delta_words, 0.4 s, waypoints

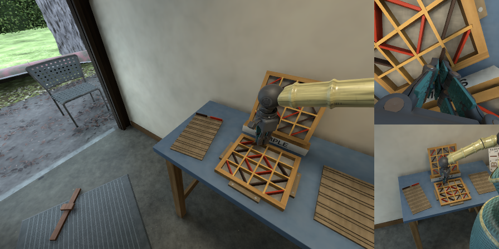R 315 542 524, 12 99 2, -11 -1 99, 5. Base. Camera 608, -3 64 77, 100 4 0

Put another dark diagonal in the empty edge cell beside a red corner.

R right 7 down 3 near 5 ccw 1 close 5 B500500500
